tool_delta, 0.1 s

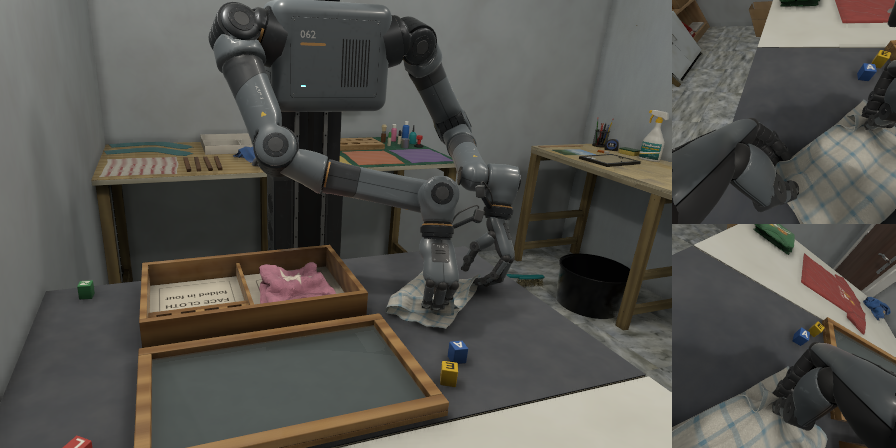R 230 506 897, 0 97 23, -1 23 -97, 0, tips 16 33 123, 23 46 123, 6 46 124, -13 48 121. L 337 501 1034, -58 82 4, -62 -47 62, 26, tips 17 -25 123, 25 -68 124, 6 -68 125, -15 -69 121. Base. Camera 541, 1 36 93, 100 -4 0

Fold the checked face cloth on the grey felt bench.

R500500501500500501500t504526490i499487494m500493496r499500500 L499496498501500501499t500500500i500500500m500499500r500500500 B500500500
